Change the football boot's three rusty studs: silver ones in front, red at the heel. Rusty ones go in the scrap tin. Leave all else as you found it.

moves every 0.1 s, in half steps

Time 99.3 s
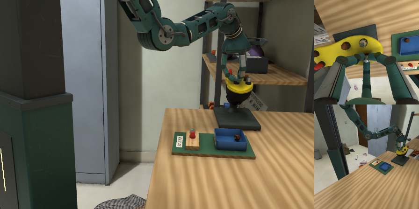C514 R572549541512599508427514433013t500485653i512507652m486508653e499510489

R500498500500496500500t500499500
R500500500498488500500t500498499i501501499m499501499
R500500500494452498500t500497499i501501499m498501499
R500500500488412494500t500496500i503502500m497502500
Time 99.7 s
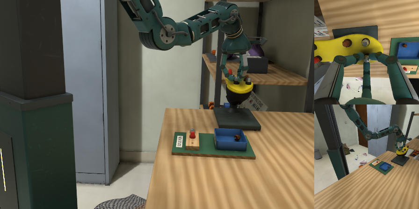C514 R572549541511599508444513418018t500482652i514508651m485509652e500510488

R500500500488390492500i503502500
R500500500488384492500t500498500i502501500m499501500
R502500500488384492500
R502500500488384492500i501501501
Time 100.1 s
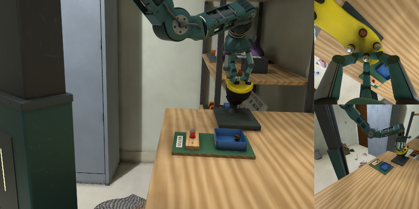C514 R572549541511599508521505402022t500480653i516509651m483510652e509503488

R502500500486384492500
R502498500488384490500
R500498502488388492500
R500498502488394492500
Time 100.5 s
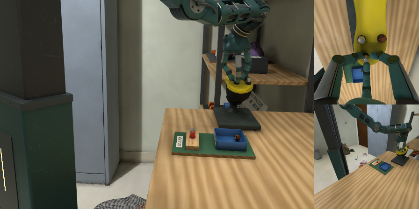C514 R572549541512599508585494447023t500480653i517510652m483510652e521489494

R498498502492428496500
R498500500496468498500
hold
hold
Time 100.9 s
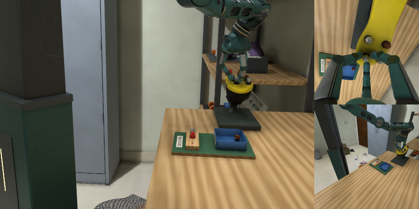C514 R572549541512599508594492468023t500480653i517510652m483510652e525480499

R498500498500504500500t500502500i498499500m501499500
Rt500505500i496498500m504498500
R500502500500504502500t500505500
R502502500502512502500t500505500i496497500m504498500
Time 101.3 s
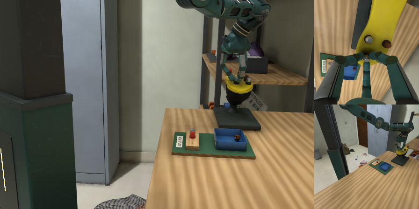C514 R572549541511599508594492466016t500484653i514508653m486508652e525481499

R502502500506548504500i496497500m504498500
R500502498510588506500t500500499i498499500m504498500
R500500498512610508500t500504498i497498498m503498498
R500502500514616508500t500509496i492495495m508495495
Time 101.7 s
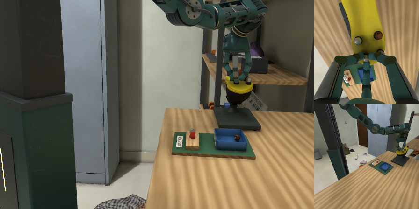C514 R572549541511599507558499418014t500483653i513507653m487507653e519493493

R500502500514616508500t500513494i487492491m512493492
R500500500514616508500t500513494i487492492
R500500500514614508500m512493493
R500500500514616508500
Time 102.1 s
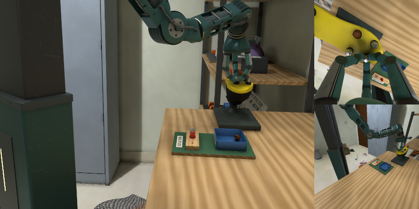C514 R572550541511599507480509403012t500485652i512507651m488507652e507506488

R500500500514616508500
R500498500514608508500
R502498502510570504500i489493494m512492493
hold
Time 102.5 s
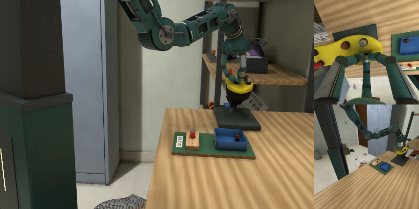C514 R572550541511599508427514433011t500485652i511507651m488507652e499510488

hold
hold
R502498500t500506497i494496497m506496496
R502498500500498500500t500499500i499500500m501500500
R502498500500496500500i501500500m499500500
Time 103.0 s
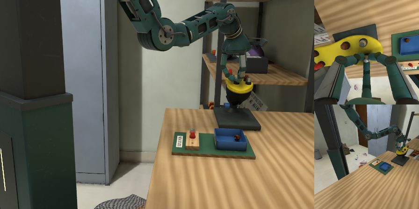C514 R572550541511599508427514433014t500484653i512507652m486508652e499510488

R500498500498488500500t500498500i501501500m499501500
R500498500494452496500t500498500i502501500m499501500
R500500500488412494500t500497500i502501500m498501500
R500500500486390492500i502501500m498501500
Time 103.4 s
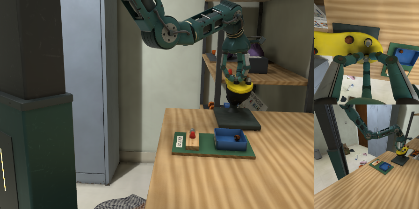C514 R572549541511599507461511409019t500481653i514508652m485509652e502509488

R500500500488384492500
R502500500488384492500t500499500i502501500
R502500500488384492500
R500500500488384492500i502501500
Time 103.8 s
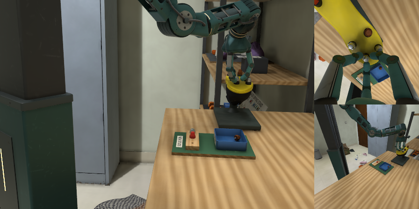C514 R572550541512599507540502408021t500480653i516509652m484509652e512501489

R500500500488384492500m499501500
R502498502488388492500
R500498502488394492500
R498498502492428494500
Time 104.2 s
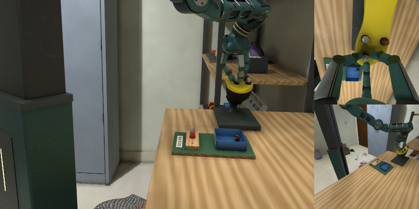C514 R572549541512599508592492462023t500480653i517510652m483510652e523484497

R498500500496470498500
hold
hold
Rt500503500i499499501m502499500
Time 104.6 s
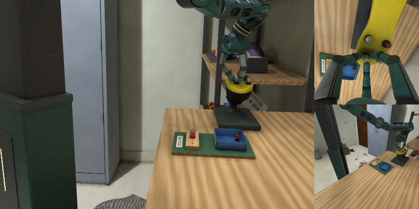C514 R572549541512599508594492467023t500480653i517510652m483510652e525481499

R500500500500502500500t500506500i497498501m504498500
R500502500
R500502500500510502500i495497500m504497500
R502502500506548504500t500500499i495497499m504497500
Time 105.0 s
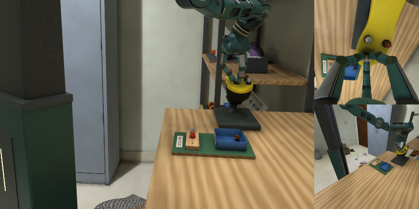C514 R572549541511599507592493462015t500484653i514508653m486508653e525481498

R502502498510588506500i497498499m505497500
R500502498512610508500t500505498i497498498m504498498
R498500500514616508500t500511496i492495496m508495495
R498500500514618508500t500515494i487492493m512493492
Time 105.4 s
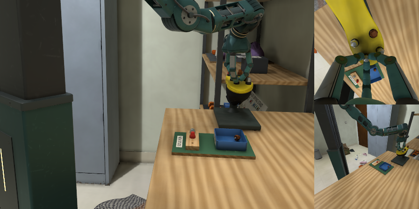C514 R572550541511599507540502408013t500484653i512507653m488507653e516497491

R500500500514616508500i487492493m513492492
R500500500514616508500m512492492
R500500500514616508500i489493493m512492493
R500500500514614508500i489492493m512492493
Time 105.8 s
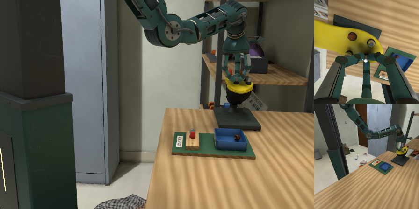C514 R572550541511599507460511409011t500485653i511506652m488507652e504508488

R500500502514606506500
R502498502510570504500i489493494m512492493
R502498502504530500500i489493494m512491493
Ri489492494m512491493
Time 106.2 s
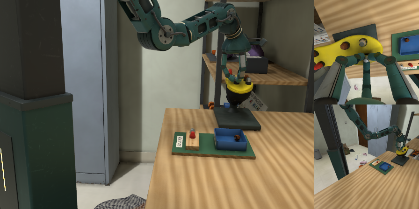C514 R571550541512599508427514434011t500485653i511507652m488507652e499510489

Ri489492493m512491492
Rt500510495i492494495m509493494
R502498500500498500500t500503499i497498499m503498499
R502498500500496500500t500499500i501500500m499500500
Rt500499500
